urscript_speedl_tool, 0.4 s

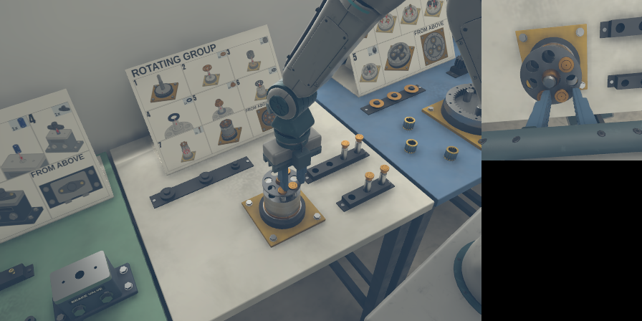R 54 617 565, 0 100 0, 90 0 44, 31. Camera 746, -7 69 72, 100 10 0

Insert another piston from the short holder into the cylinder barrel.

speedl(in_tool([-0.008, 0.043, -0.071, 0.00, 0.00, -0.07]), a=5)
rq_move(184)
